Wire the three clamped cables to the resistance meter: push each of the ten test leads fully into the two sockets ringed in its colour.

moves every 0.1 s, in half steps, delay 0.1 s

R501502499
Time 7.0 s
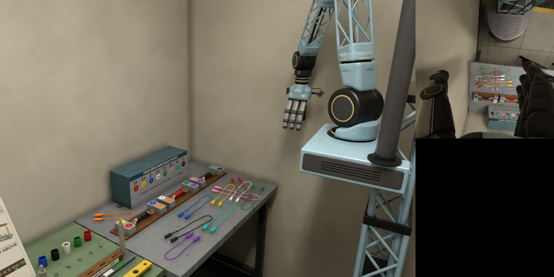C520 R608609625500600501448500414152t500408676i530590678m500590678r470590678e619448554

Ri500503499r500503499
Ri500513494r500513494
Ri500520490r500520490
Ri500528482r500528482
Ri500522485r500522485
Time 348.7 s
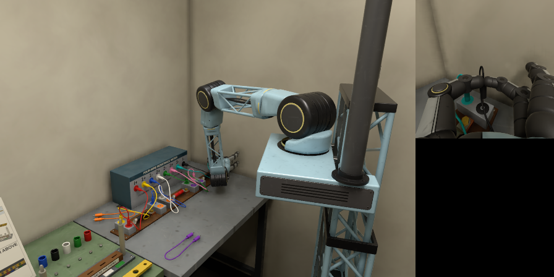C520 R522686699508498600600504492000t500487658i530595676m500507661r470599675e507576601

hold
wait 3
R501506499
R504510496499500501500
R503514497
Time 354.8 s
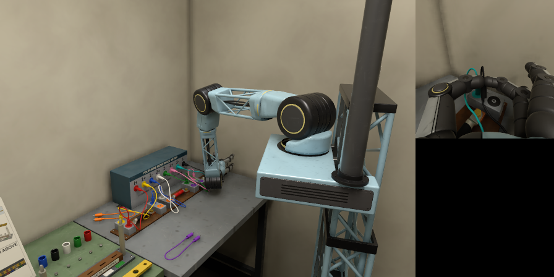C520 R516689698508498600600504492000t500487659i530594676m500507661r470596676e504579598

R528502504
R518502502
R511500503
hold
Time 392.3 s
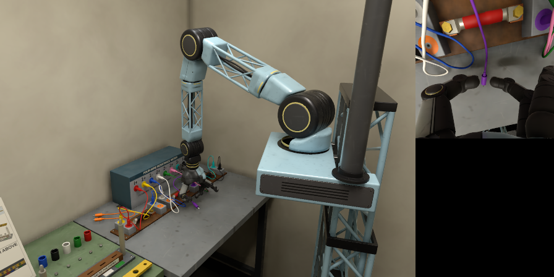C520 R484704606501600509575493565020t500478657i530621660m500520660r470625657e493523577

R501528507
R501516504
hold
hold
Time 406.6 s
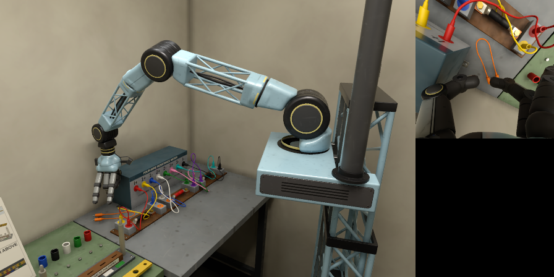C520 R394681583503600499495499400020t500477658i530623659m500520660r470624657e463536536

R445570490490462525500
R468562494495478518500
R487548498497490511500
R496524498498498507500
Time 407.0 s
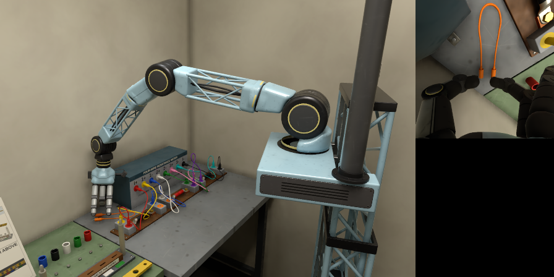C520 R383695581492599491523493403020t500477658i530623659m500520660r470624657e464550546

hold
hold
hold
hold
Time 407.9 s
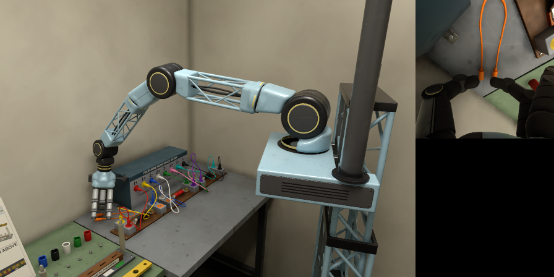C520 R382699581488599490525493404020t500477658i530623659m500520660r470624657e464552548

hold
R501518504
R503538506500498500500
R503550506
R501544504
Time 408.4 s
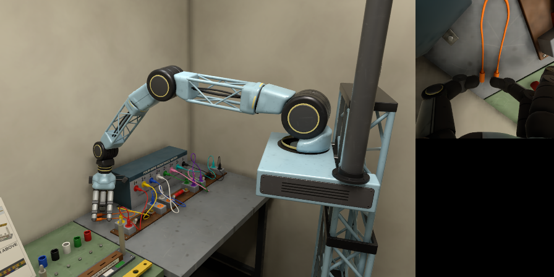C520 R382701581488599490525493404020t500477658i530623659m500520660r470624657e464556549

R503536503
R501526501
R501516501
hold
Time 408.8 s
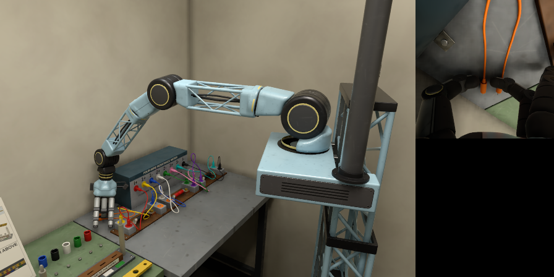C520 R382710582488599490526493404020t500477658i530623659m500520660r470624657e464563550

Rt500503500m500497500
Rt500504501m500496501
Rm500496501
Rt500503500m500495500
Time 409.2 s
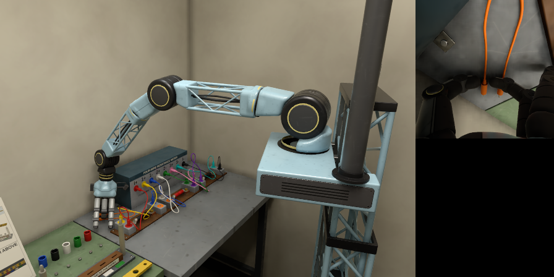C520 R382711582488599490526493404017t500479657i530623659m500519660r470624657e464564550

Rt500503501m500495500
Rt500503501m500495500
Rt500503500m500495500
Rt500504500m500495500
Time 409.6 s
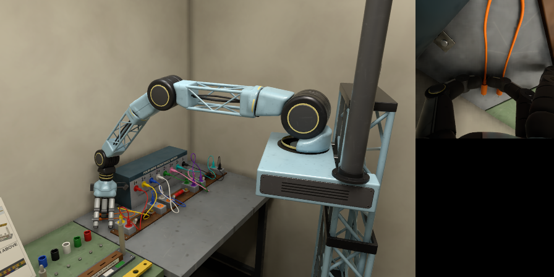C520 R382711582488599490526493404007t500483658i530623659m500513660r470624657e464564550

Rt500504500m500495500
Rt500499500m500499500
Rt500502499i500500499m500494497r500498502
Ri500499500
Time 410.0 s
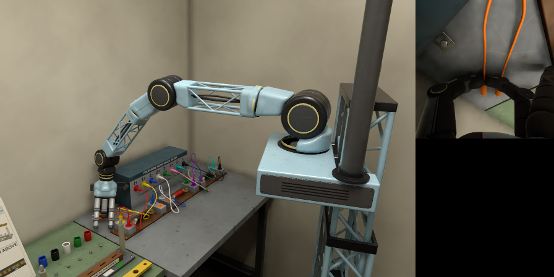C520 R382711582488599490526493404001t500486658i530623659m500510661r470624657e464563550

R500498500t500503499i500499501r500497503
R500486500r500496504
R500472500
R500456500e500460494
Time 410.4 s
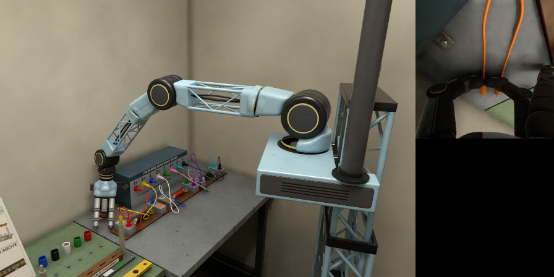C520 R382710582488599490526493404000t500485658i530619662m500508660r470622660e464562550

R500462500e499468493
Rt500504498i500499500m500494497e499486496
R501498499
Rt500505498i500499501m500493496
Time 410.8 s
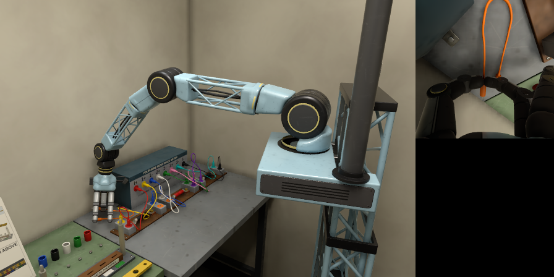C520 R382703582488599490526493404000t500486658i530621660m500508660r470619662e464556549

Ri500495503m500492495
Rt500506497i500494504m500491495r500499501
Ri500496503m500490494
R500480500i500498502m500489494
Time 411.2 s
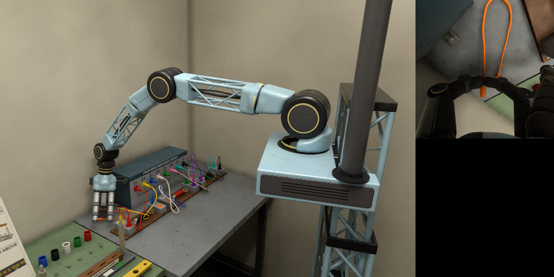C520 R382703582488599490526493404000t500486658i530617663m500508660r470619662e464556549

R500446497t500507496i500498502m500488493
R500414497
R502400496t500508495i500498501m500487492r500499501
R502396496e513416485
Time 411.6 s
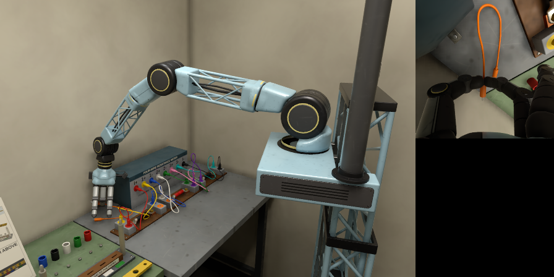C520 R382694581488599490526494404000t500486658i530613666m500507660r470618663e465547549

R502396496t500509495i500498501m500486491e514420482
R503396494e516422482
R503394497500500497500t500510494i500498501m500484490r500499501e517426480
R503396497e517432477
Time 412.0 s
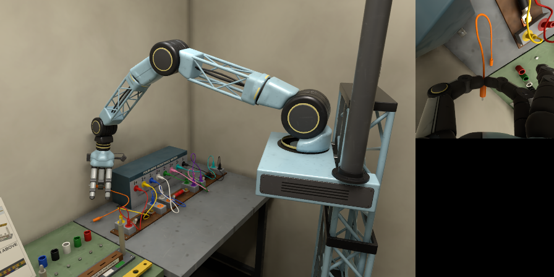C520 R382672580488599490526494404000t500487658i530611667m500507660r470617663e469529546

R503396497502500496500t500511494i500498502m500483489r500498501
R504398496503504494500t500511493i500498501m500482488
R504396496503512492500
R504398496502524490500t500512493i500498501m500480487r500495503
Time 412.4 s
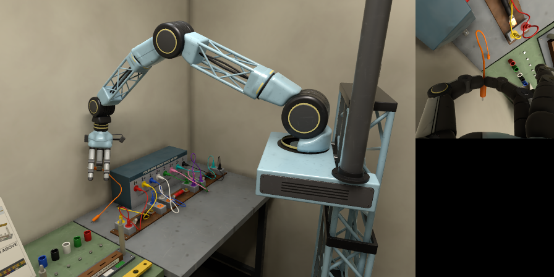C520 R383650580490599492525495403000t500487658i530609669m500507660r470615665e473514540

R504400496502534490500t500513492i500499501m500480486r500493504
R507402496503540492500i500498501m500479486r500493505e511454452
R509404498503544492500t500514491m500478485r500494504e511458452
R510406496502546493500e513460458
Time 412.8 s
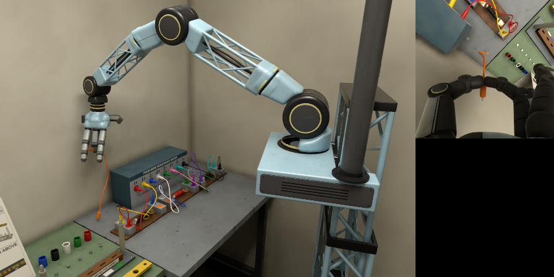C520 R385628579494600495502495400000t500487658i530607670m500507660r470609668e476503532

R511406498502546493500t500515491i500499501m500477484r500496502e515464463
R513404499502544493500t500515490i500498501m500476483e516466464
R511404498503542494500
R511412498503536494500t500516489i500498502m500475481r500499501
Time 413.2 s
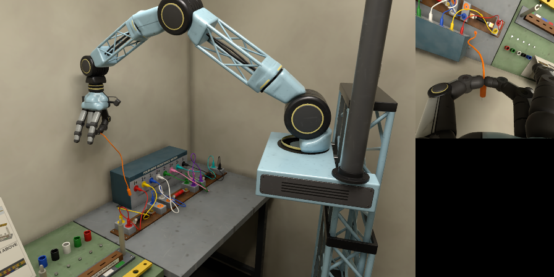C520 R388608578497600498469497405000t500487658i530605671m500507661r470604672e480495524

R510422499502526496500
R507446499500514497500t500517489i500498501m500473480r500498501
R503476500500506497500
Rt500518488i500498501m500472479r500497501
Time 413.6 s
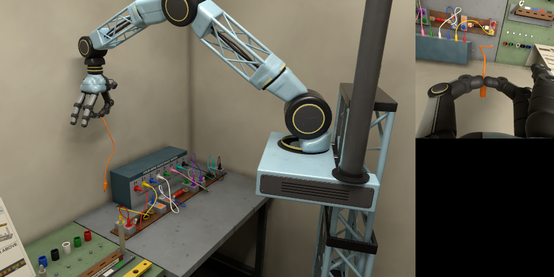C520 R390592578499600500451499413000t500487658i530603672m500507661r470603672e484489519

hold
Rt500519487i500498501m500471477r500498501
R503498500
Rt500520486i500497501m500469476r500498501
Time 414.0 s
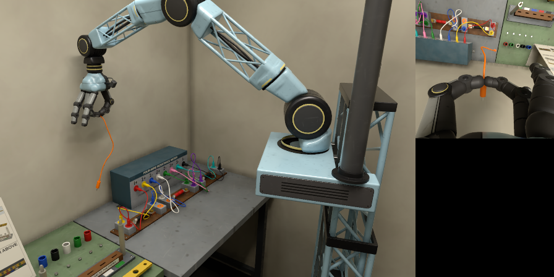C520 R390592578500600500450500413000t500487658i530601673m500507661r470600673e483489519

hold
Rt500521485i500498501m500468474r500498501
hold
Rt500522484i500498501m500467472r500498501
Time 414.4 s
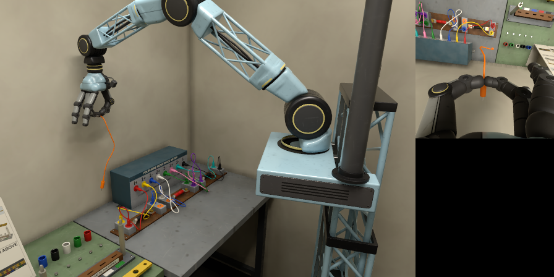C520 R390592578500600500450500413000t500487659i530598674m500507661r470599674e483489519

hold
Ri500498501m500466472r500497501
hold
hold
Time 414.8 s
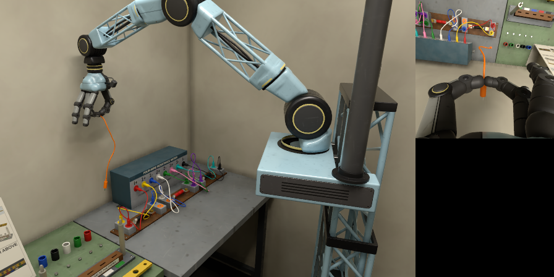C520 R390592578500600500450500413000t500487659i530597675m500507661r470597675e483489519

hold
hold
hold
hold
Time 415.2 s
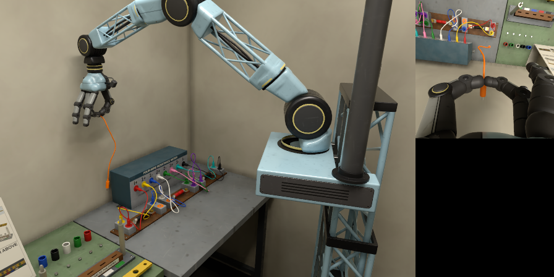C520 R390592578500600500450500413000t500487659i530596676m500507661r470595676e483489519

hold
hold
hold
hold
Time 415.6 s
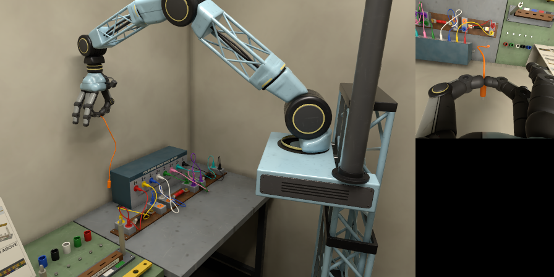C520 R390592578500600500450500413000t500487659i530596676m500507661r470595676e483489519

hold
hold
hold
hold
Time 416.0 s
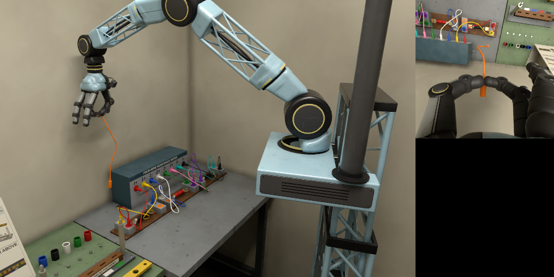C520 R390592578500600500450500413000t500487659i530596676m500507661r470595676e483489519

hold
hold
hold
hold
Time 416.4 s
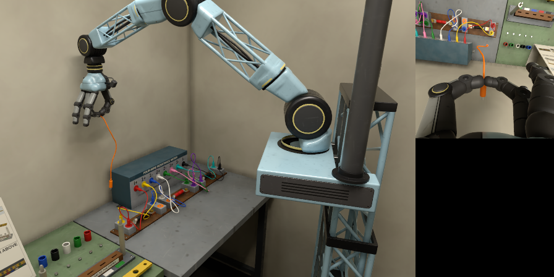C520 R390592578500600500450500413000t500487659i530596676m500507661r470595676e483489519

hold
hold
hold
hold
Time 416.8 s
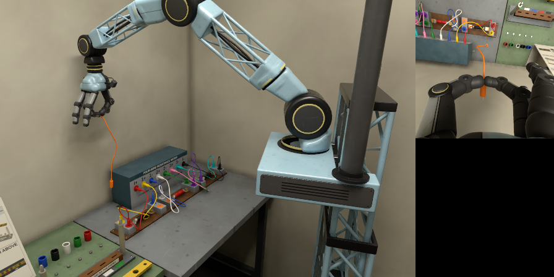C520 R390592578500600500450500413000t500487659i530596676m500507661r470595676e483489519

hold
hold
R504498499500512500500
R510498496500526500500
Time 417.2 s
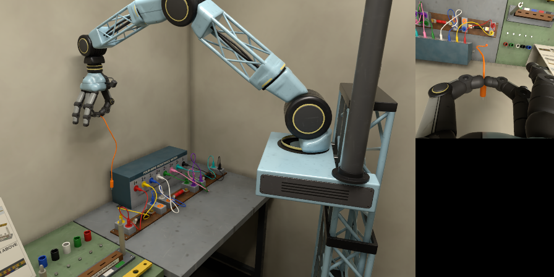C520 R390592578500600500450500413000t500487659i530596676m500507661r470595676e483489519

R517496492500534500500
R526494490500538500500
R532492487500540500500
R538492485501542499500e514476465
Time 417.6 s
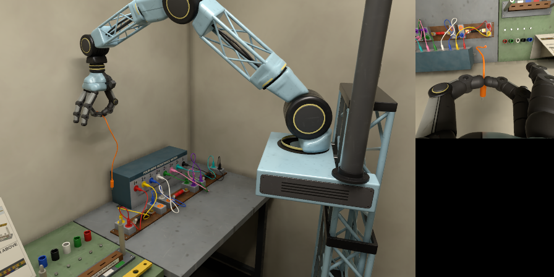C520 R393591577500600499432499427000t500487659i530596676m500507661r470595676e485486516

R543492485501546499500e517472463
R546490480501548499500e523468463
R553490479500548500500e529466463
R559488476500548500500
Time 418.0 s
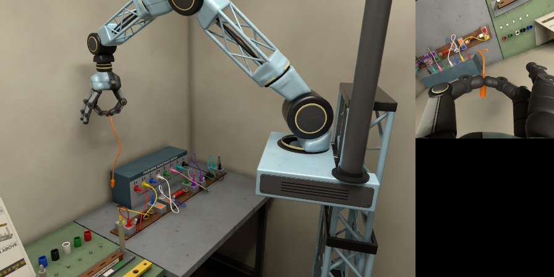C520 R402590573500600500412500453000t500487659i530596676m500507661r470595676e489480509

R565490474499548499500
R569490472500550497500
R571490474501550499500
R569490472501550499500
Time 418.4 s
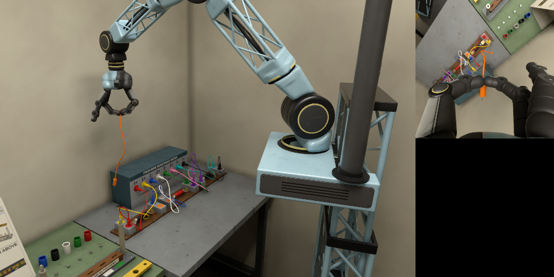C520 R415588568500600500401500488000t500487659i530596676m500507661r470595676e498472501

R567492472499550499500
R564494472499550499500e537476464
R564496472500550497500
R565498471500550497500
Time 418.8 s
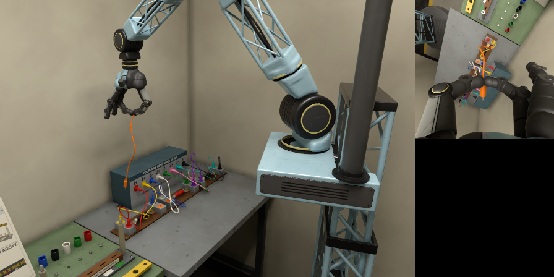C520 R430586562499600500403499525000t500487659i530596676m500507662r470595676e507465494

R564500472501552499500
R562502473500552500500
R562506471499550499500
R561510472500550497500e533484470
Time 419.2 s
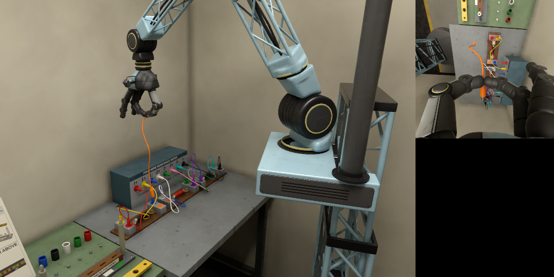C520 R441586557500600500417499556000t500487659i530596676m500507662r470595676e516460488

R559516473500550497500e528488469
R557522473500550500500e526490472
R554528476500550500500
R551534478501550499500
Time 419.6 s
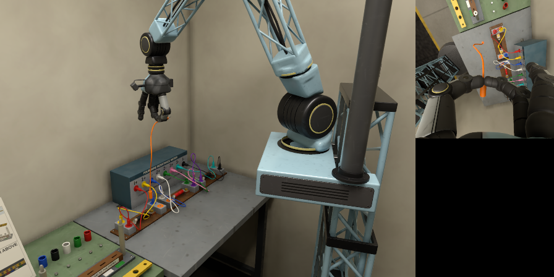C520 R456590550500600500447500585000t500487659i530596676m500507662r470595676e523457482

R545544478500548497500
R542552481500548500500
R538560485500548500500
R533566486500548500500
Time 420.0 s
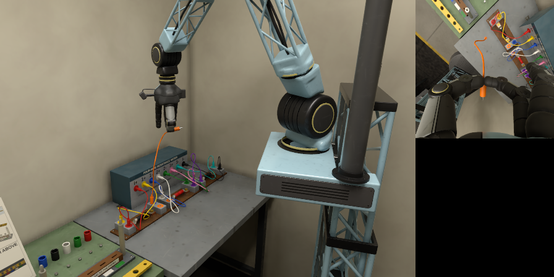C520 R466599546500600500481500598000t500487659i530596676m500507662r470595676e523457477

R529568487501546499500
R523568490501544499500e450532480
R519564494500542500500e448536485
R514560495500538500500e452534492
